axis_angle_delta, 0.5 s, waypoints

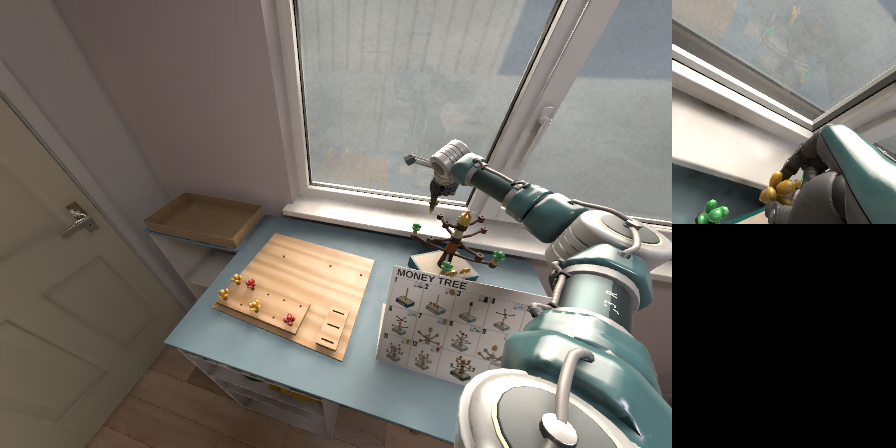R 503 -646 1185, -2 -2 -100, 49 -87 0, 11, tips 15 30 124, 15 66 125, 7 45 64, -11 42 57, -22 42 52. Base. Head -30 40. Camera 126 -50 1617, 66 -38 -64, -50 -87 0

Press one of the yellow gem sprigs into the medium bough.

position: -0.8 -5.3 -0.8; rotation: -0.29 0.36 -0.89 0.8; gripper: 0.0; thumb: 0.1 1.3 -0.4; index: 0.2 -1.3 -0.4; middle: 0.0 0.0 0.0; ring: 0.0 0.1 -0.1; little: 0.0 0.0 0.0
base: 0.0 0.0 0.0
